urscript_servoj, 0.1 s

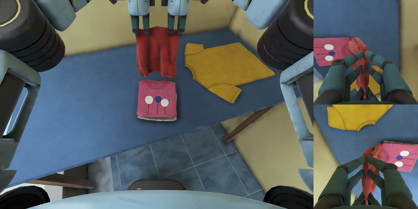R joints 110 4 -99 42 100 -88 -142, 641 -68 271, 24 -1 -97, -97 1 -24, 0, tips 18 -6 132, 19 10 132, -19 9 132, -19 -8 132. L joints 109 1 -98 38 -81 89 36, 643 54 271, 25 0 -97, 97 -1 25, 1, tips 20 4 131, 19 -13 132, -19 -10 132, -19 7 132. Torso joints 650. Base. Head 0 56. Camera 126 0 537, 56 0 -83, 0 -100 0
servoj([1.9169, 0.0693, -1.7307, 0.7266, 1.7440, -1.5440, -2.4860]) # right
rq_move(255) # right
set_thumb([0.018, -0.006, 0.132]) # right
set_index([0.019, 0.010, 0.132]) # right
set_middle([-0.019, 0.009, 0.132]) # right
set_ring([-0.019, -0.008, 0.132]) # right
servoj([1.9008, 0.0198, -1.7041, 0.6628, -1.4163, 1.5477, 0.6310]) # left
rq_move(254) # left
set_thumb([0.020, 0.004, 0.131]) # left
set_index([0.019, -0.013, 0.132]) # left
set_middle([-0.019, -0.010, 0.132]) # left
set_ring([-0.019, 0.007, 0.132]) # left
set_torso([0.650])
set_base([0.000, 0.000, 0.0000])
set_head([-0.0002, 0.9785])

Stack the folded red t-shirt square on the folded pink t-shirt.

servoj([1.9267, 0.0914, -1.7755, 0.7816, 1.7593, -1.4741, -2.4563]) # right
set_thumb([0.019, 0.024, 0.111]) # right
set_index([0.019, -0.034, 0.098]) # right
set_middle([-0.019, -0.033, 0.098]) # right
set_ring([-0.019, 0.033, 0.099]) # right
servoj([1.8928, 0.0467, -1.7136, 0.7120, -1.4356, 1.5013, 0.6444]) # left
rq_move(255) # left
set_thumb([0.019, -0.025, 0.111]) # left
set_index([0.019, 0.031, 0.099]) # left
set_middle([-0.019, 0.033, 0.098]) # left
set_ring([-0.019, -0.033, 0.099]) # left
set_base([0.000, 0.000, -0.0004])
